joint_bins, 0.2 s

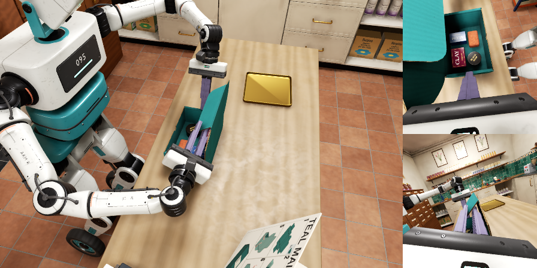R joints 62 32 -56 60 -29 74 -59, 566 -47 195, -7 100 2, 88 7 -46, 14. L joints 95 50 -93 95 -71 72 -43, 500 160 85, 4 -42 -91, -100 -9 0, 0. Torso joints 312. Base. Camera 793 -677 889, -23 64 -73, 94 34 -1

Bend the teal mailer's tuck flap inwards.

127 128 129 129 126 127 122 26 128 128 128 128 128 128 128 0 128 128 128 128
